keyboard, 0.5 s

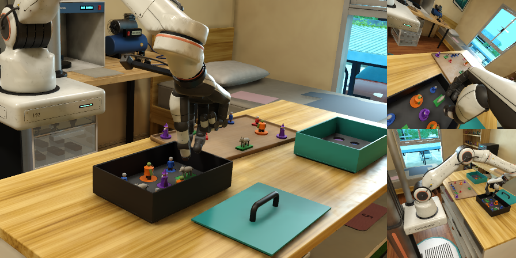R 12 365 1005, 2 100 3, 31 -4 95, 24, tips 21 44 177, 34 89 178, 9 89 178, -14 57 94, -30 55 85. Base. Camera 1314, 2 31 95, 100 -6 0

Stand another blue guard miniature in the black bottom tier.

> d24 r4 w117 q5
